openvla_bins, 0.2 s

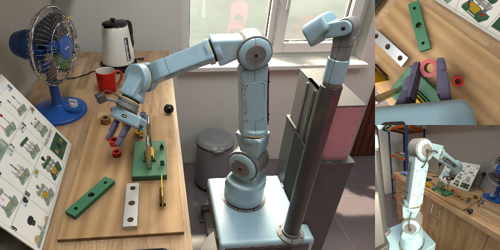R -218 36 942, -44 89 -11, -81 -34 48, 26. Base. Camera 664, 1 -84 -54

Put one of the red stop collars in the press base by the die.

152 112 111 128 127 128 60 128 128 128
